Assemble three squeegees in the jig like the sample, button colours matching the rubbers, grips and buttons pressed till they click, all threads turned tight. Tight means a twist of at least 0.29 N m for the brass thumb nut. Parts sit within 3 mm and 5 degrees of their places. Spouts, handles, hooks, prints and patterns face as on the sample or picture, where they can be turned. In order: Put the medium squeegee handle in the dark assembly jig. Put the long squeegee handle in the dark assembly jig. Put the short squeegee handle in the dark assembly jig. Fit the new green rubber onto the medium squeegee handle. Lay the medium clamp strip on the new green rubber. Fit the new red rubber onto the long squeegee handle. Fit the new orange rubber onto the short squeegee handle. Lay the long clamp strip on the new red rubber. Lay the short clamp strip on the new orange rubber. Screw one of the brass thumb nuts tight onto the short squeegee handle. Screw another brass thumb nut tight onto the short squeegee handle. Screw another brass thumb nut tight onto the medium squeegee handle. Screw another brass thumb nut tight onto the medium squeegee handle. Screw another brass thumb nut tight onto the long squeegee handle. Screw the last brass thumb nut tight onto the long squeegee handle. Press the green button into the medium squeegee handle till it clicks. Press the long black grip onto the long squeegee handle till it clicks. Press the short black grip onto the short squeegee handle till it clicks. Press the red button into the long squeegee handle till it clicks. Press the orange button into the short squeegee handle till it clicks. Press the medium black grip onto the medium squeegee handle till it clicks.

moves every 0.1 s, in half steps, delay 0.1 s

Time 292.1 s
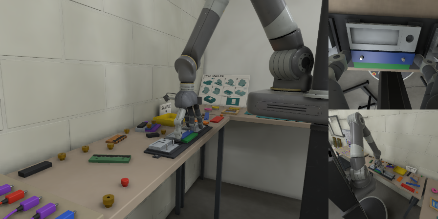C509 R526559478500600500546500589126t500423676i530612667m500573678r470610668e572406455

Ri500504497m500504500r500504497
Rt500499500i500508494r500509494
Ri500510492r500510493
R500492500i500508493r500509494
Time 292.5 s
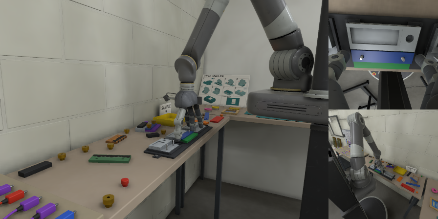C509 R526559478500600500546500589133t500420676i530617663m500577678r470616664e572406455

R500478500i500506495r500506495
R500468500
R502466499r500502498
R500474500
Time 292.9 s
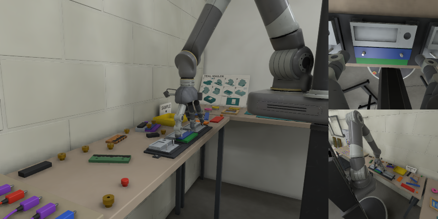C509 R526554478500600500546500589133t500420676i530624657m500577678r470623658e576404455

Rr500501499
hold
hold
R501492502t500509500m500492500
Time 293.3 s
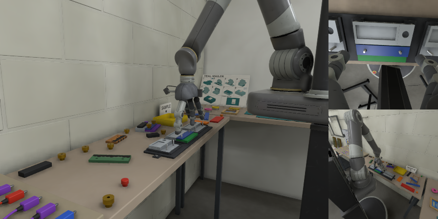C509 R526552478500600500546500589133t500420676i530624657m500577678r470624657e579402455

R503486505500498500500t500512500m500488500
R507488521500490500500t500511500m500488500
R514494540500484500500t500507500m500488500
R523498568500474500500t500505500m500488500
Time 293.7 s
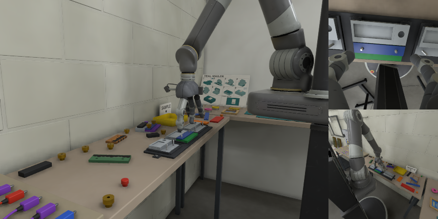C509 R527550481500600501541500591111t500431676i530624657m500565678r470625657e581401456

R531500590502466499500t500505500m500488500
R537500608502460499500t500507500m500488500
R539500616504458500500t500509500m500488500
R540500618504456500500t500510500m500488500
